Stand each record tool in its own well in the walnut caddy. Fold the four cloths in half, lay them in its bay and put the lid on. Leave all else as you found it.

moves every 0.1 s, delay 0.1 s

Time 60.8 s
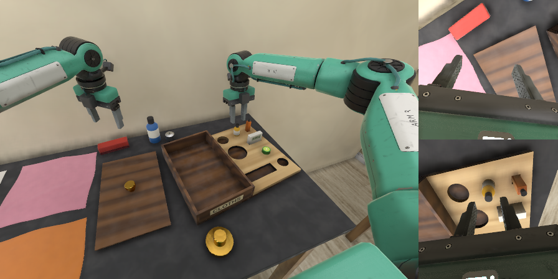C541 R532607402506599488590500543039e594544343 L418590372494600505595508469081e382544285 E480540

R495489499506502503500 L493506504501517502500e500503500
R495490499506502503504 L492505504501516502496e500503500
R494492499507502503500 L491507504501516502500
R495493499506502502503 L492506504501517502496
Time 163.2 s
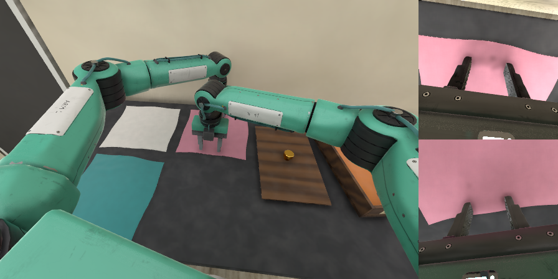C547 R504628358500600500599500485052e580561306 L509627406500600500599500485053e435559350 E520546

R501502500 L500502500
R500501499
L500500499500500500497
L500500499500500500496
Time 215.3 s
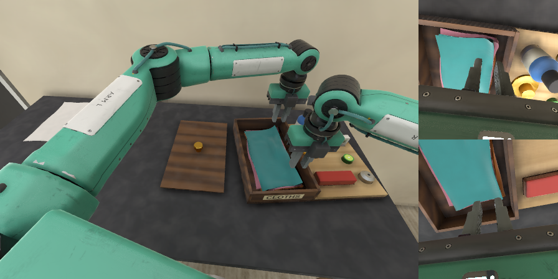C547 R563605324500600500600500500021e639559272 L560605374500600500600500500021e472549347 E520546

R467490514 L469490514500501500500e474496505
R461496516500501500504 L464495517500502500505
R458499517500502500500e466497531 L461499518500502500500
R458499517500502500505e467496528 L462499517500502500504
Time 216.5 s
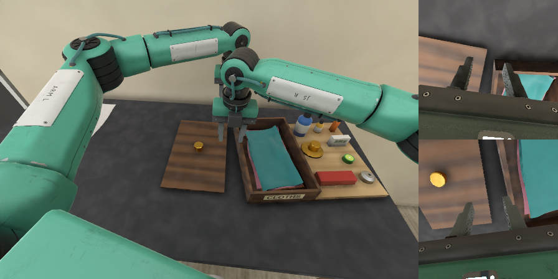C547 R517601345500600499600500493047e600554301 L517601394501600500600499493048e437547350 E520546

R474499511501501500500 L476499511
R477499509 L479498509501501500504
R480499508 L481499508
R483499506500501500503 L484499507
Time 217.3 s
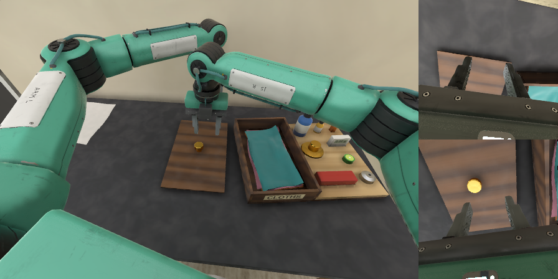C547 R501601352500600500600500491053e581553306 L502602401500600500600500490052e426547349 E520546

L498498500
hold
hold
hold
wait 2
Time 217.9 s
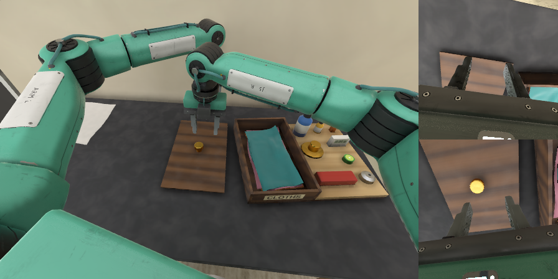C547 R500601353500600500600500491053e580553306 L501601402500600500600500491052e426547349 E520546

R501499498 L502498498
R502499498
hold
L501499499
hold
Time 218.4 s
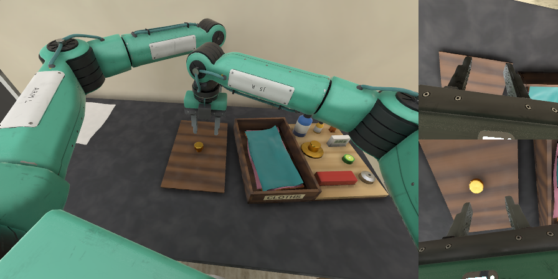C547 R500601353500600500600500491053e581553306 L502601401500600500600500491052e426547349 E520546

hold
B499504500
B497510500
B495518500
B494526500
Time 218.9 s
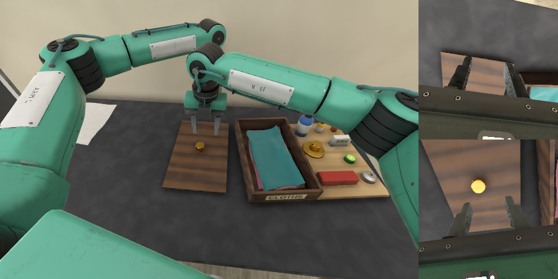C547 R500602353499600500600501491053e581553306 L502601402500600500600500491052e426547349 E520546

B492534500
B490541501
B488547501
B486552501
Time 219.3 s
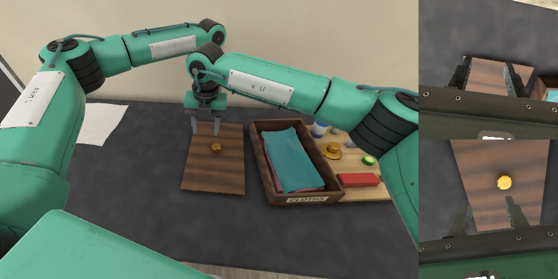C547 R500602353500600500600500491053e583553306 L502601402500600500600500491052e428547348 E520546

B485557500
B484562501
B484565501
B483568501
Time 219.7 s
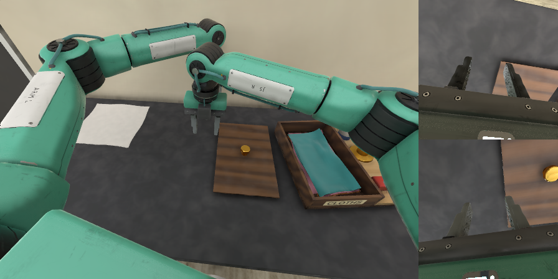C547 R500601353500600500600500491053e584553306 L502601402500600500600500491052e429547348 E520546

B482570501
B481572501
B481573501
B482572501
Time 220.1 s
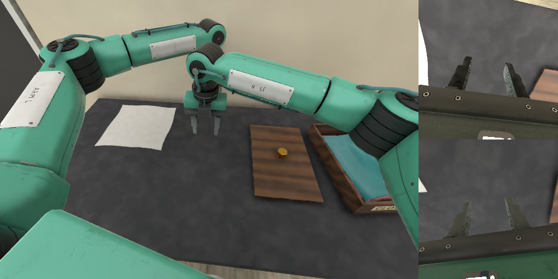C547 R500601353500600500600500491053e585553306 L502601402500600500600500491052e430547348 E520546

B482570501
B483569501
B483566501
B484562501
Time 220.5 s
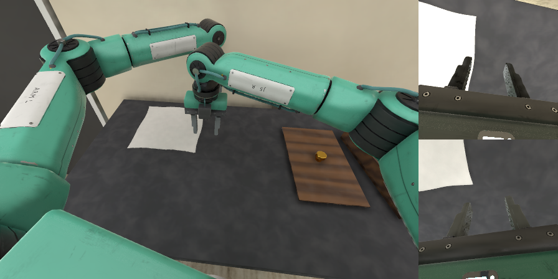C547 R500601353500600500600500491053e585553306 L502601402500600500600500491052e430547348 E520546

B485556501
R502498498 B487552501
B488547500
B490540500
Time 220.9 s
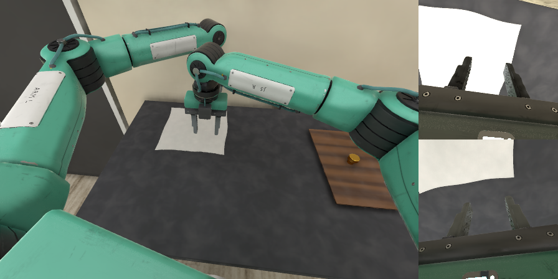C547 R501601353500600500600500491053e581553306 L502601402500600500600500491052e427547349 E520546

B492534501
B494526501
B495518500
B497510500
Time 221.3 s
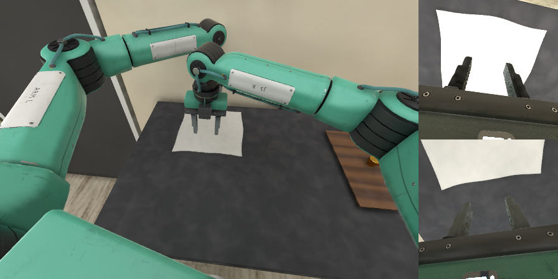C547 R501601352500600500600500491053e583553306 L503601402500600500600500491052e428547348 E520546

hold
hold
hold
hold
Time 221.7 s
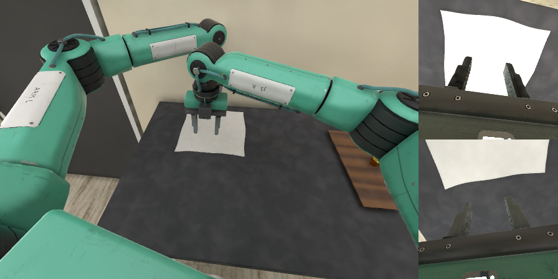C547 R501601353500600500600500491053e581553306 L502601402500600500600500490052e426547349 E520546

hold
R501502500 L501502499
R502507501 L502507500
R504515503 L503515503
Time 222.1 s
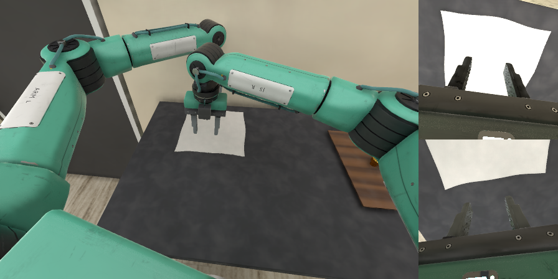C547 R501602353500600500600500491053e581553306 L502602402500600500600500491052e426547349 E520546

R504522504 L504521505
R504526506 L504526505
R504527506 L505526505
R505526506 L504525504
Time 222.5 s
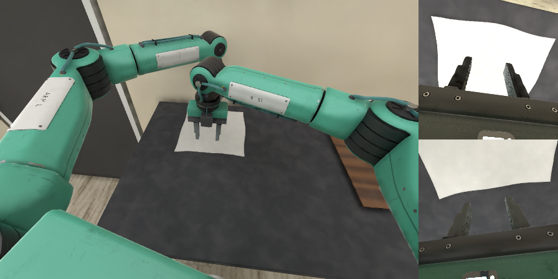C547 R502612355500600500600500491053e581558306 L503612404500600500600500491052e428552349 E520546

R504524505 L504523504
R504521504500501500500 L503521504e509511501
R503517504 L504518503e510508501
R503515503 L503515502e509506501
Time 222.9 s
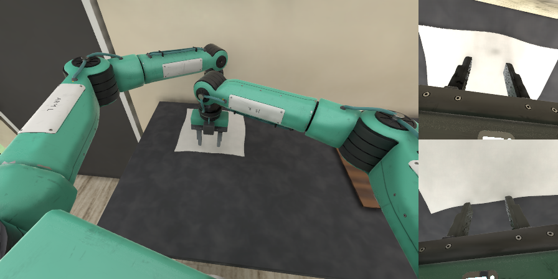C547 R503621357500600500600500491053e581563306 L505620406500600500600500491052e432557350 E520546

R503513502 L503512501e507508500
R502510501 L501509502e506508500
R501508501 L501507501e507508501
R501505500 L502505500e507505501
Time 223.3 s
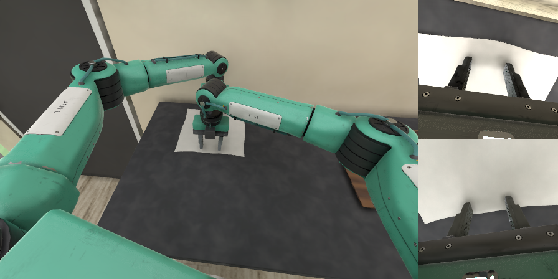C547 R504628359500600500600500490053e580567306 L506628408500600500600500491052e434560350 E520546

R501503500 L502503499e505502500
R501500500501500500497 Le504500500
R501500499 L500500499
R501500498500500500500
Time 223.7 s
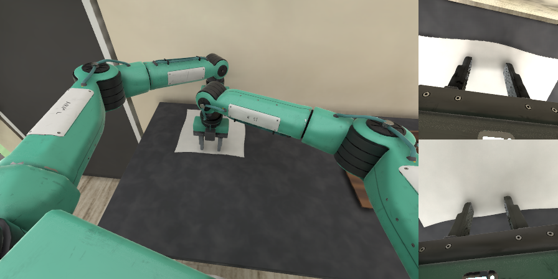C547 R504629360500600500600500490050e580567306 L506629408500600500600500491052e434561350 E520546

hold
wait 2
R501500499500500500503
R500500499500500500494 L500500499500501500492
hold
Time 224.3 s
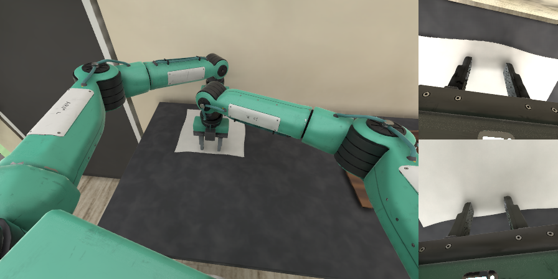C547 R504629360500600500600500491051e580567306 L506629408500600500600500491052e435561350 E520546

L500500499500500500500
hold
hold
R500500499500500501494 L500500499500500500494
hold
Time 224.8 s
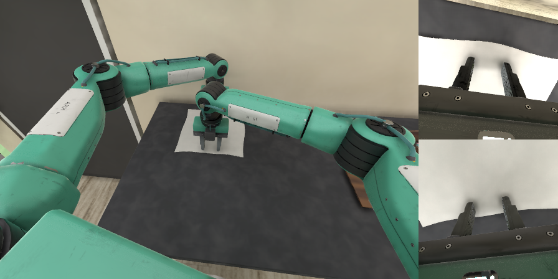C547 R504629360501600500600499490044e580567306 L506629408500600500600500490044e434561351 E520546

hold
R500500499500500500494 L501500499500500500494
hold
hold
